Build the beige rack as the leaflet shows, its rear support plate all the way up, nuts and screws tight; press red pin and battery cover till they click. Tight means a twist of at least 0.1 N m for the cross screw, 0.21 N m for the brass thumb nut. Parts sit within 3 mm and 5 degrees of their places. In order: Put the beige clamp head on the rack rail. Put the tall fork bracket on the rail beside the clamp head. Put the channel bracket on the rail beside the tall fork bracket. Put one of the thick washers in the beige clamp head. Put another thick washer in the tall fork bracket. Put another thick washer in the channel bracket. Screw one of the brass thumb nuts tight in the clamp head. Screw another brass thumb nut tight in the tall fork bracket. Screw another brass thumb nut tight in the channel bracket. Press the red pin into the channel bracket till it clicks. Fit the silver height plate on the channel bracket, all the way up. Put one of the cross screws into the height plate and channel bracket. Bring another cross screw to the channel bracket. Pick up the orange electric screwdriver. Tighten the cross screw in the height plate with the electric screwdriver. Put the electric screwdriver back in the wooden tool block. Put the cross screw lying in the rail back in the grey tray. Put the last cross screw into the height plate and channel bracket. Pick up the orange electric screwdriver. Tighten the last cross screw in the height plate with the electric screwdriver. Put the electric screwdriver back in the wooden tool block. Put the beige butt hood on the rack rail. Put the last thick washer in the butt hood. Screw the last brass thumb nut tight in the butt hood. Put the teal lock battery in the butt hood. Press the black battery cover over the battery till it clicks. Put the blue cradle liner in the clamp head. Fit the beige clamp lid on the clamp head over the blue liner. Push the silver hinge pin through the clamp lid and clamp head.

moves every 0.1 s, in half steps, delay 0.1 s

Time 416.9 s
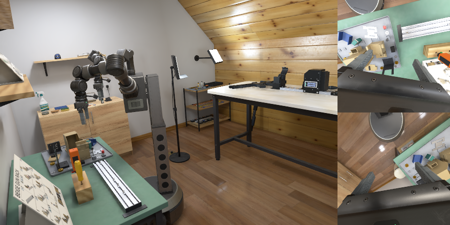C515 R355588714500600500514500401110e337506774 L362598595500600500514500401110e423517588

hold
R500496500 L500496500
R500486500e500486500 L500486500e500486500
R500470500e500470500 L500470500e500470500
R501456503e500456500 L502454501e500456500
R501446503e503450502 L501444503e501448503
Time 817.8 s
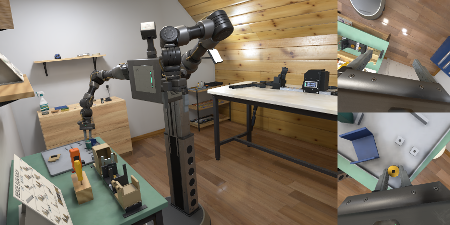C515 R321663689496596474401500513028e348546735 L503564489500600500567500426110e557483518

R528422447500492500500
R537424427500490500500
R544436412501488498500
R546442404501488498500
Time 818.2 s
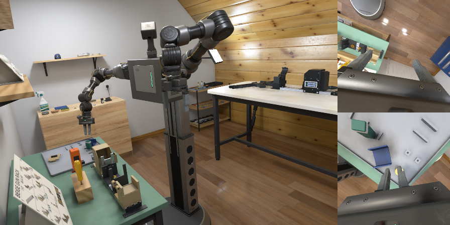C515 R326649679497596473400499508020e351542739 L503564490500600500567500426110e557483518

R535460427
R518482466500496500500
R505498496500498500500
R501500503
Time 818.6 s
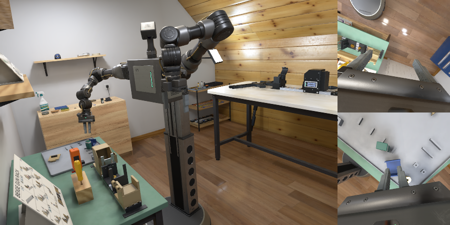C515 R332642667499597474400500503020e348541735 L503564489500600500567500426110e557483518

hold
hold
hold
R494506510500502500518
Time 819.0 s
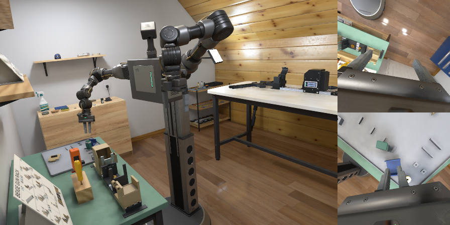C515 R332642668499597474400500503020e348541735 L503564489500600500567500426110e557483518

R489514526500504500500
R479526546500506500500
R472536558500508500500
R467546566500510500500
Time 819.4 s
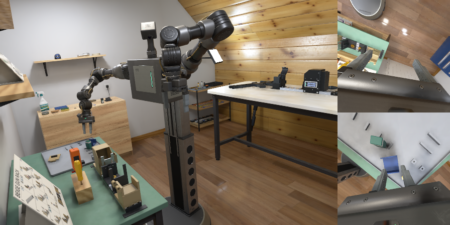C515 R329646673498597474400500506038e349541737 L503564489500600500567500426110e557483518

R467548566500510500500
R474542554500508500500
R480532541500506500500
R488518523500504500500
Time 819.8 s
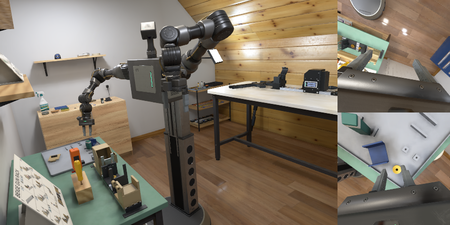C515 R323654685497597474401500512038e351543739 L503564489500600500567500426110e557483518

hold
hold
hold
hold
R503514499
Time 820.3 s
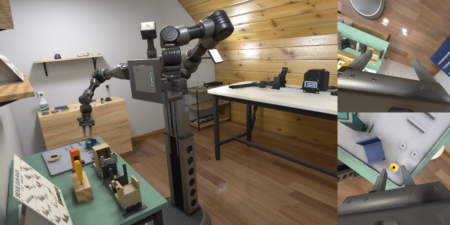C515 R322656687497597474401500513038e351543739 L503564489500600500567500426110e557483518

R503528499
R503542499
R500544500
R501538498
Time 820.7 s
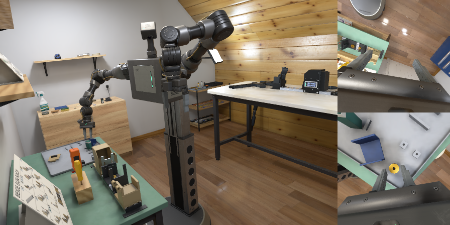C515 R323660687497597474401500513038e350545737 L503564489500600500567500426110e557483518

R500530500
R500516500
hold
hold
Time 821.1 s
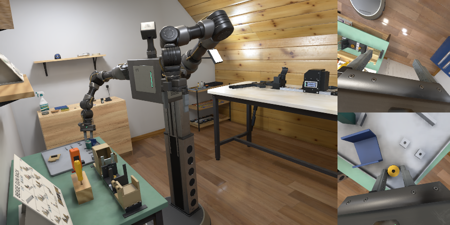C515 R323666687497597474401500513038e348548733 L503564489500600500567500426110e557483518

hold
R500500500500500500482
hold
hold
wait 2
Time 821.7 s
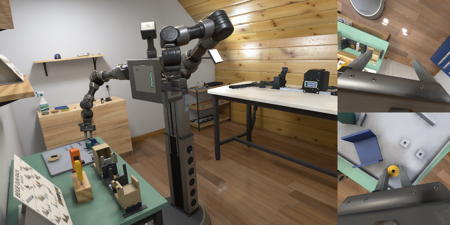C515 R323666687497597474401500513028e348548733 L503564489500600500567500426110e557483518

hold
R500496500
R500480500500500500504
R502460497
R507436485
R516422470500496500500
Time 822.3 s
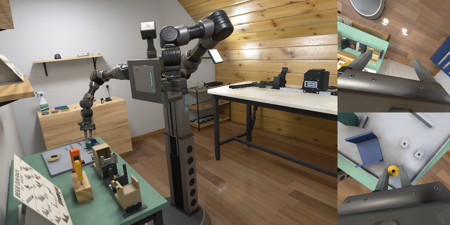C515 R323663686497597474401500513027e349547735 L503564489500600500567500426110e557483518

R528418447502492501500
R537426427502490501500
R545438410501488498500
R548452403501486498500e467492459
